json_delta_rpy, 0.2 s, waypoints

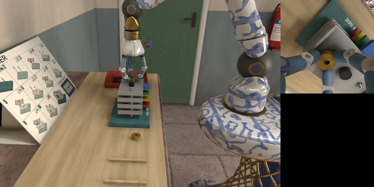R 497 -45 157, 0 0 -100, -26 96 0, 24, tips 0 -20 146, 17 9 146, -17 11 146. Base. Camera 440 758 487, 3 -89 -45, -100 -4 2

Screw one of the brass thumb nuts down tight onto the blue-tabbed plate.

{"arm": {"position": {"x": 0.1, "y": 0.0, "z": -0.2}, "rotation": {"roll": 0.0, "pitch": 0.0, "yaw": -30.5}, "grip": 0.05, "thumb": {"thumb_x": 0.0, "thumb_y": 21.0, "thumb_z": -11.0}, "index": {"index_x": -25.0, "index_y": -13.0, "index_z": -17.0}, "middle": {"middle_x": 25.0, "middle_y": -17.0, "middle_z": -17.0}}, "base": {"forward": 0.1, "left": 0.0, "turn_left": 0.0}}
